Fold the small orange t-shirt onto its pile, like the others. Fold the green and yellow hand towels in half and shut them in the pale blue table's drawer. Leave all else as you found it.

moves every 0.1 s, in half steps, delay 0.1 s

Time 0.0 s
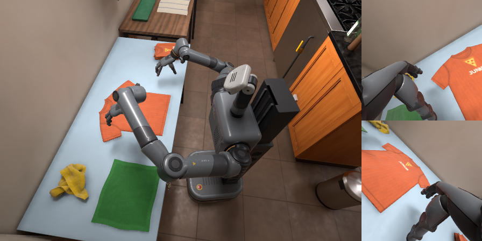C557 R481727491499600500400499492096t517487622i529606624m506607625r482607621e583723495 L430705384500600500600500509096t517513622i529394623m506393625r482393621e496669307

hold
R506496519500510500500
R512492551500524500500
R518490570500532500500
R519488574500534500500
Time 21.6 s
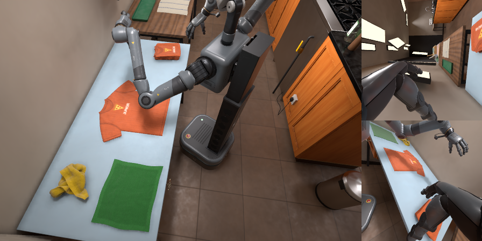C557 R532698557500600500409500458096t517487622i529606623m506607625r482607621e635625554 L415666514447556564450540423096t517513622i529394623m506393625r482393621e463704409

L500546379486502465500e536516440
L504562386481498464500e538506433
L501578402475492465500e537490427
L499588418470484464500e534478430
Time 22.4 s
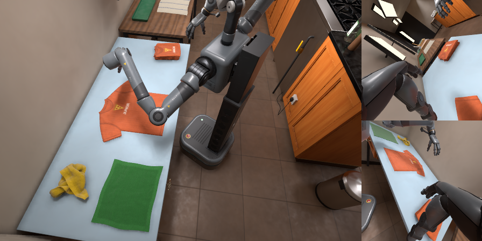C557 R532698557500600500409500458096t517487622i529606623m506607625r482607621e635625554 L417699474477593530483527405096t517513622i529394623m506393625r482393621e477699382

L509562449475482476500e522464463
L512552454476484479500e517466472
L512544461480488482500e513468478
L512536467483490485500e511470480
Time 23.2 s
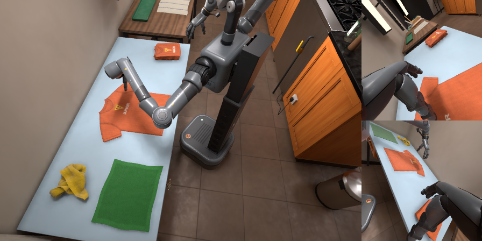C557 R532698557500600500409500458096t517487622i529606623m506607625r482607621e635625554 L422718458498600502504502400096t517513622i529394623m506393625r482393621e483687372

L503506492
hold
hold
hold
L478516505500502500500t500499500i500501500r500503500
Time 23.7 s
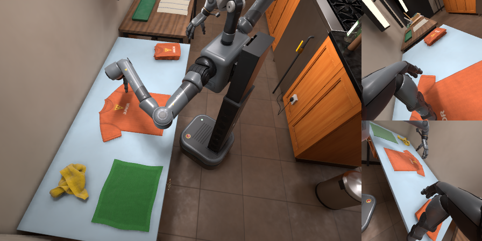C557 R532698557500600500409500458096t517487622i529606623m506607625r482607621e635625554 L422718457500600500505500400096t517513622i529394623m506393625r482393621e483687372

L454534510500506500500t500494502i500503501m500502500r501506500
L445540514500508500500t500498501i500501501r500502500
L447540513500508500500t500495501i499506501m500505500r500505500
L449540512500506500500t500494501i499507501m500505500r500505500
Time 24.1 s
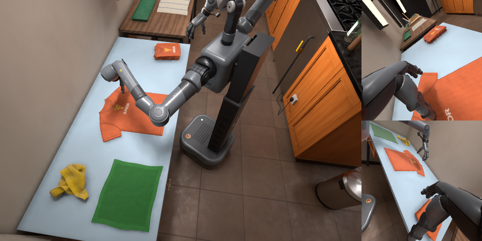C557 R532698557500600500409500458096t517487622i529606623m506607625r482607621e635625554 L413725459500600500500500400096t517510623i529396624m506395625r482397621e476688379

L451538511500506500500t500495501i499506500m500507500
L451538511501508502500i500499498r500505500
L449538512501508502500t500497500i500501498m500507500r500505500
L449540512498506501500t500493500i500502499r500505500
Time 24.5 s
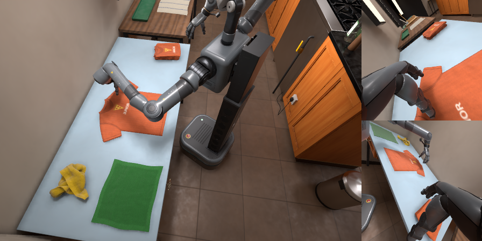C557 R532698557500600500409500458096t517487622i529606623m506607625r482607621e635625554 L401735462501600500494500400084t517504624i528404625m506403625r483405621e469693389

L449540512499506503500t500499500i499506500m500507500r500505500
L448538510501508502500t500508498m500505500r500505500
L453534511501506502500i500505500m500505500r500505500
L471522508500504500500i500505500m500505500r500504500
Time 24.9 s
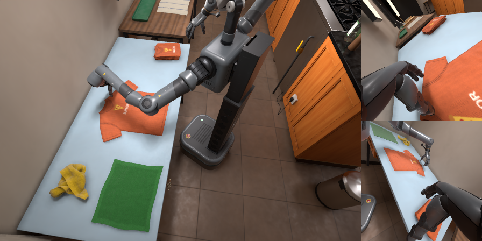C557 R532698557500600500409500458096t517487622i529606623m506607625r482607621e635625554 L391743464501600500489500401079t517505624i528409625m506409624r484410621e462697402

Lt500492501i500503500m500501500
L500498500499500503500t500495501m500502500
Lt500491500i500501500
Lt500490500
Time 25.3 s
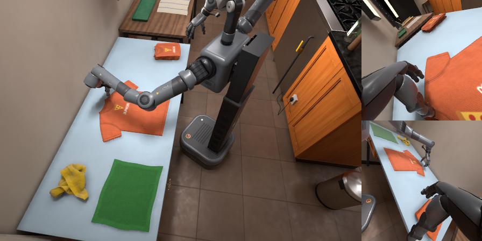C557 R532698557500600500409500458096t517487622i529606623m506607625r482607621e635625554 L388745465500600500488500401073t517502624i527413625m506412625r484413621e461697404

Lt500491501i500506500m500503500
Lt499500500i500501500m500501500
Lt500498499i500499500
R500498500501498502500 Lt500493500i500503500m500502500
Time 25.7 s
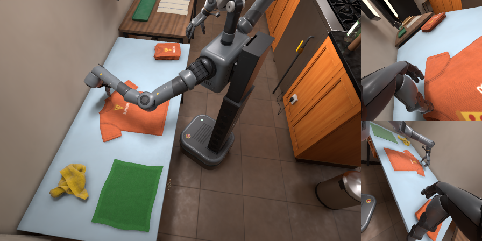C557 R532698557500600500409500458096t517487622i529606623m506607625r482607621e635625554 L388745465500600499488499401063t517495624i527416625m506415625r484413621e462697403

R498496501502496504500 Lt500501500i500499500m500499500
R496494500504492505500 Lt500499500m500499500
R494492500505488507500 Lt500502499
R492490501506484510500
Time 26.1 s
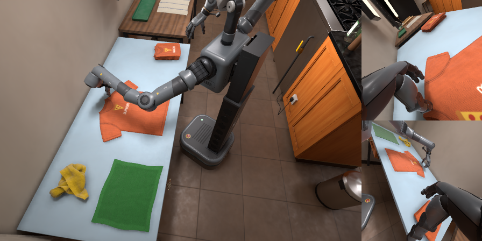C557 R531697557497600502411498454096t517487622i529606623m506607625r482607621e636627555 L388745465500600499488499401062t517493624i527415625m506414625r484413621e462697403

R491488499510482513500
R489486500510478515500
R487484499513474516500
R482482499515472520500
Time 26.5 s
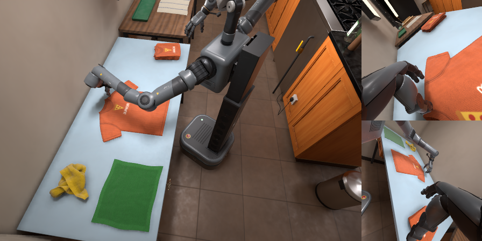C557 R529695557486599508420493441096t517487622i529606623m506607625r482607621e637630557 L388745465500600500488500401062t517493623i527414625m506414625r484413621e462697403

R480478498515470522500
R479476496519466525500
R478474494521462526500
R475472491525460529500
